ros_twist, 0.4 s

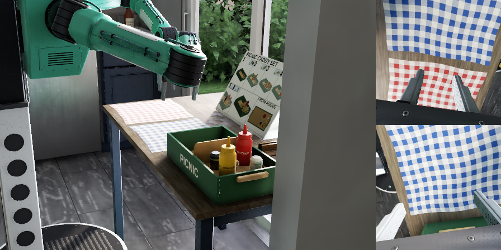R 450 -215 169, -7 15 -99, 99 -11 -9, 110. L 490 -23 155, -1 1 -100, -99 11 1, 45. Base. Camera -270 -1671 630, 44 84 -33, 89 -46 1

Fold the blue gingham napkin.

right_twist: {linear: {x: 0.022, y: -0.049, z: -0.018}, angular: {x: -0.21, y: -0.09, z: 0.02}}
right_gripper: {position: 0.110}
left_twist: {linear: {x: 0.000, y: 0.000, z: 0.000}, angular: {x: 0.00, y: 0.00, z: 0.00}}
left_gripper: {position: 0.045}
cmd_vel: {linear: {x: 0.000, y: 0.000}, angular: {z: 0.000}}
